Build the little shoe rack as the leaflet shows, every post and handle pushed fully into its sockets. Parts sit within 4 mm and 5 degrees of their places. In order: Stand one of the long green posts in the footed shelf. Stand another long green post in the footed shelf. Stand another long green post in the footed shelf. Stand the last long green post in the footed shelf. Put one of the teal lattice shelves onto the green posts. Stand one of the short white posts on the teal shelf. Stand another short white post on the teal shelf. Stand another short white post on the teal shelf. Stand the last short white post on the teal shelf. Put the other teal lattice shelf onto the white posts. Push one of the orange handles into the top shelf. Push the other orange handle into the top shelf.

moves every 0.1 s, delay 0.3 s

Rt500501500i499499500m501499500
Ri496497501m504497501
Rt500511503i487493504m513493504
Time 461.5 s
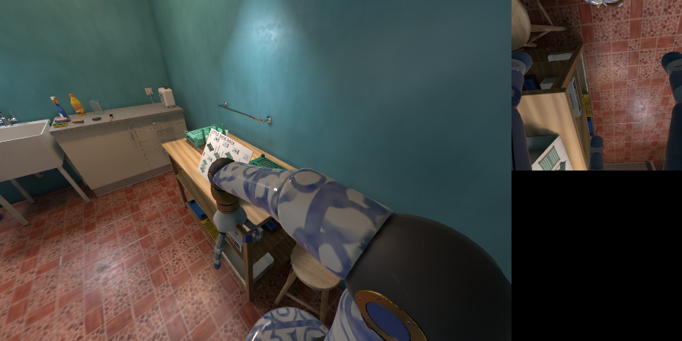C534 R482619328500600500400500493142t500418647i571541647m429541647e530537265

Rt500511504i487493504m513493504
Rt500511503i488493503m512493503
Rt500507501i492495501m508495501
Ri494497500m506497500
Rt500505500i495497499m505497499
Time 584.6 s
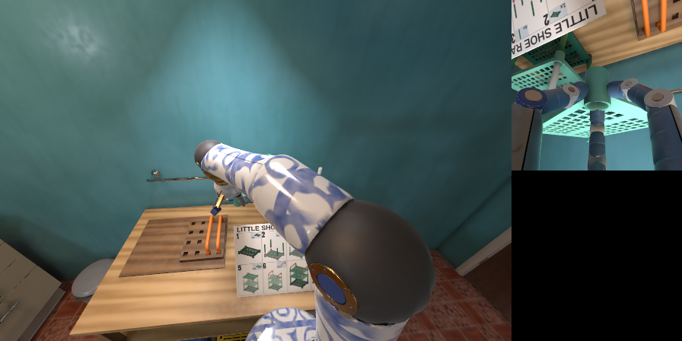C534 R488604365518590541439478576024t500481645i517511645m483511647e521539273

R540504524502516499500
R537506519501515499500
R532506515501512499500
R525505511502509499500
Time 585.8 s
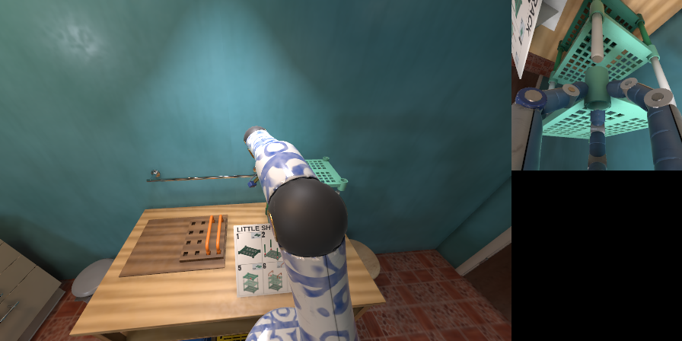C534 R522608384535589528480478595024t500481645i518510645m483511647e515543286

R500504500502498499500
R500507500
R500507500501498500500
R501508501502498500500
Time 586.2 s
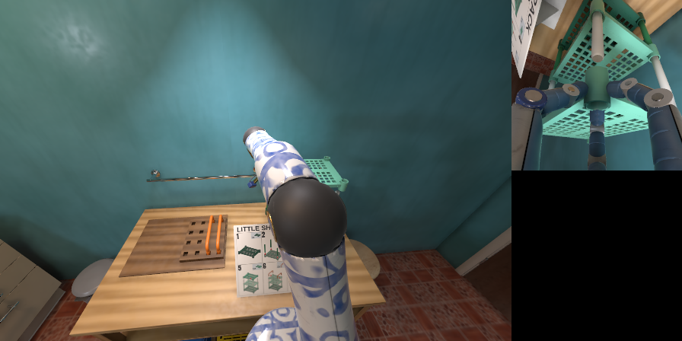C534 R522609384536589529479477595024t500481645i517511645m483511646e515543286

R501507500502498499500
R500505500
hold
hold
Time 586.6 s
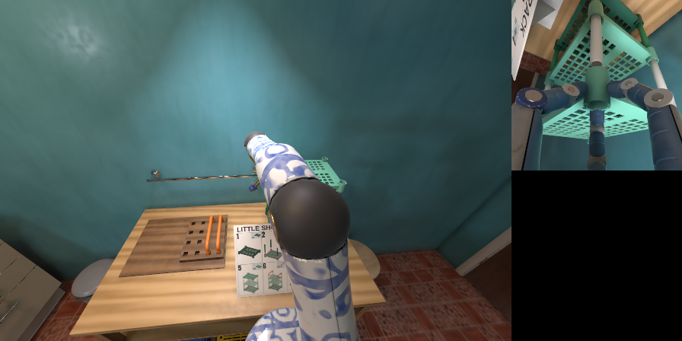C534 R522612384534588532476475594024t500481645i517510645m483511646e515543285

R501499499501500500500
hold
R500499500
R500499500500499499500m534482472
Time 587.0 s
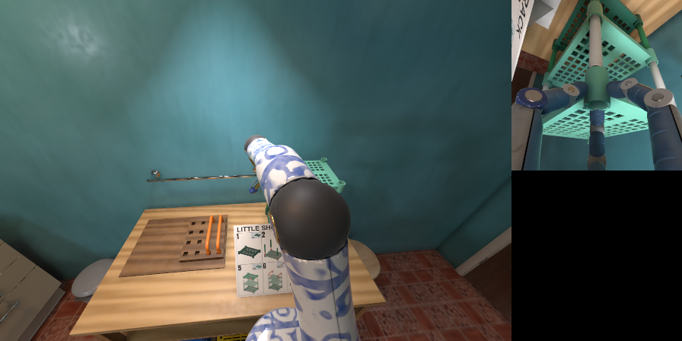C534 R522613384534588532475475594024t500481645i517510645m482511646e516543285

R500500500498499499500
R500500500498499500500
hold
R500499500
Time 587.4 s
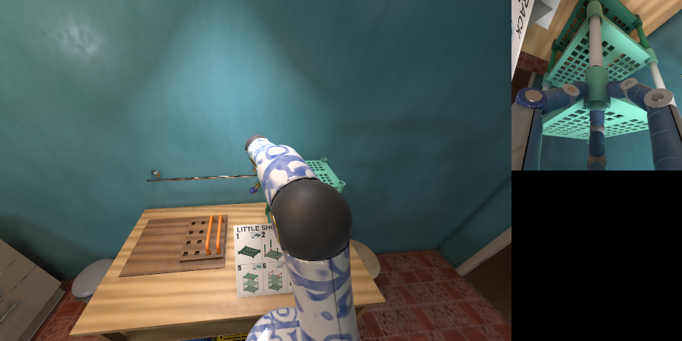C534 R522613384534588532475476594024t500481645i517510645m483511646e516543285

hold
hold
R501501500
R501503500500501499500
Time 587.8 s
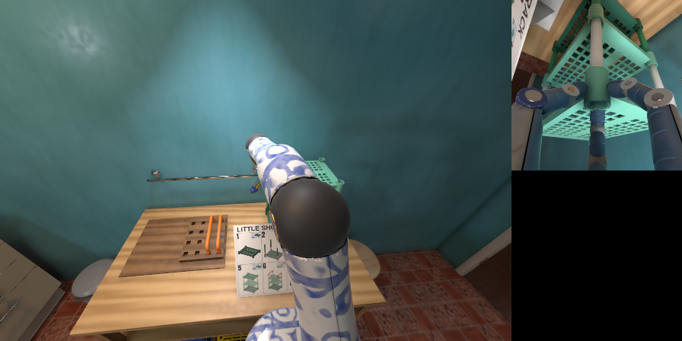C534 R522613384533589531474477594024t500481645i517510645m483511646e516543286

R500504500
R500505501
R500506500
R500506500
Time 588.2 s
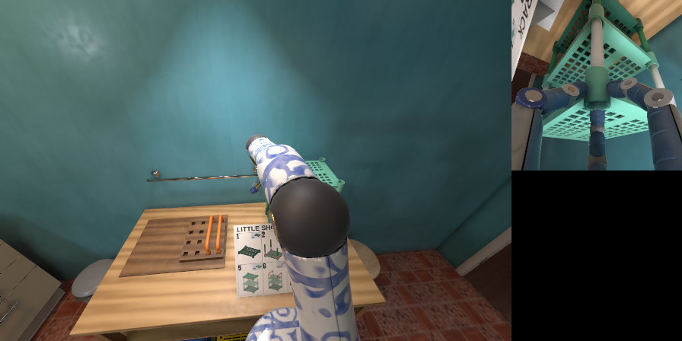C534 R522615384534589530475478594024t500481645i517510645m483511646e515543286

R500506500i471484481m533481472
R500507500
R500508500
R500507499
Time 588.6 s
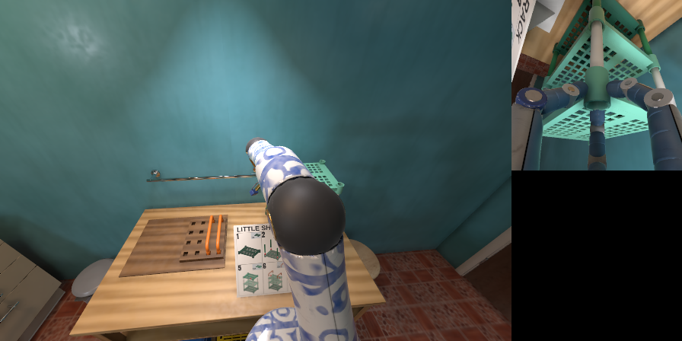C534 R522617384534589530475478594024t500481645i518510645m483511646e515543287

R500504499
hold
hold
hold
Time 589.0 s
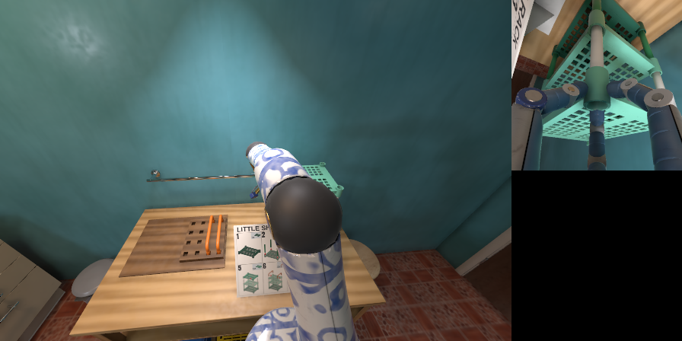C534 R522620384534589530475478594024t500481645i517511645m483510646e514544287

R500501501500501501500t500515493i480488489m524487484
R500500501t500503499i495497498m506497497
Rt500499500i501500500m499500500
R500499500t500499500i501501500m499500500
